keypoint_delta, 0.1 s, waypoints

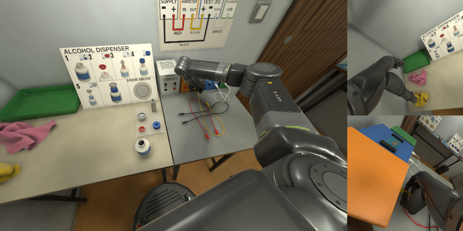R 151 477 561, -2 100 10, 98 0 18, 0, tips 18 37 105, 19 56 107, 7 45 63, -10 42 56, -22 42 51. L -524 33 162, 0 100 0, 40 0 -92, 96, tips 15 12 123, 21 -106 124, 4 -106 125, -13 -107 122, -28 -104 102. Base. Head -24 48. Camera 512, 3 79 61, 100 -3 0

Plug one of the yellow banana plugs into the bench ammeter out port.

R499500507500500500500500500t503519488i505480486m500500500r500499501l500500500 L500500500500501500500501500 B500500500 E502499
